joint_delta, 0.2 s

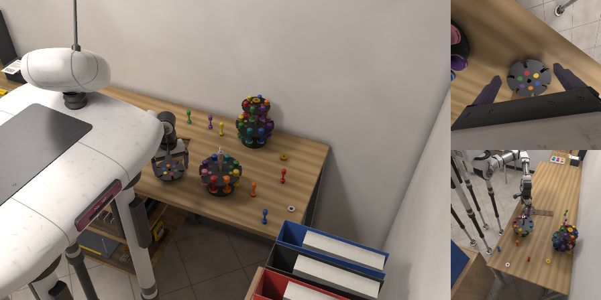R joints -77 93 100 140 -85 -81 69, 546 41 60, -1 -1 -100, -75 67 0, 108. Torso joints 688. Base. Camera -402 -706 1256, 65 35 -68, 48 -88 0

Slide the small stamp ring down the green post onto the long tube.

R500501499500500500507500 B500500500
